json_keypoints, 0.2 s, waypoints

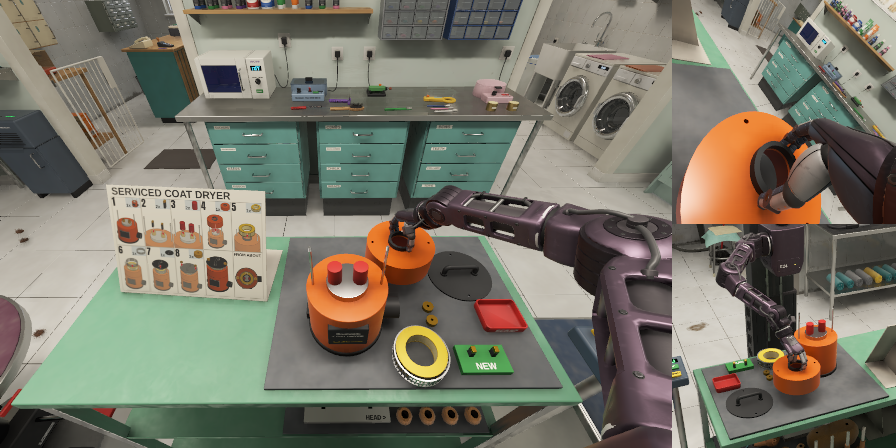R 628 -223 149, 0 0 -100, 96 28 0, 59, tips 13 3 105, 20 74 105, 5 74 105, -9 35 47, -18 35 43. Base. Camera 137 -10 652, 74 -6 -66, -8 -100 0
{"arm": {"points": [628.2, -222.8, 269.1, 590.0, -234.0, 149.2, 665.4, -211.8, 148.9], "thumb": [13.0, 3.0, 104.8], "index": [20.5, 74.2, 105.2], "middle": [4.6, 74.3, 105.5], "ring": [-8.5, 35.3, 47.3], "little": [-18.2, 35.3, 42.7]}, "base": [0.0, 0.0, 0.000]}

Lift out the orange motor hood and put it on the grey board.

{"arm": {"points": [627.2, -222.7, 242.1, 596.4, -231.8, 122.2, 657.9, -213.8, 122.1], "thumb": [13.3, 25.3, 103.5], "index": [19.3, 62.4, 104.6], "middle": [4.8, 64.1, 104.1], "ring": [-8.6, 35.5, 47.2], "little": [-17.9, 35.3, 42.6]}}
